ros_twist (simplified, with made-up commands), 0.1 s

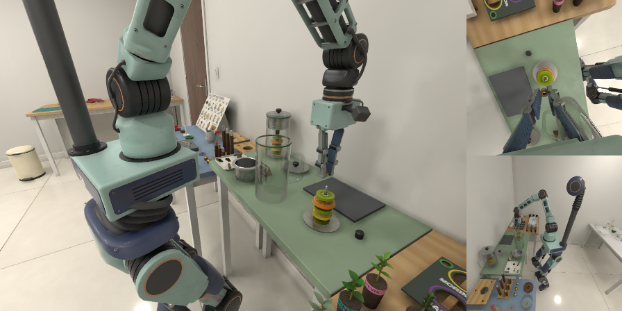R 347 -329 941, 1 0 -100, -94 34 -1, 17. Base. Camera -177 -501 1205, 65 64 -40, 69 -72 -3

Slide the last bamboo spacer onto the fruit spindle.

twist: {linear: {x: -0.024, y: -0.015, z: -0.023}, angular: {x: -0.04, y: 0.01, z: 0.00}}
gripper: {position: 0.012}
cmd_vel: {linear: {x: 0.000, y: 0.000}, angular: {z: 0.00}}
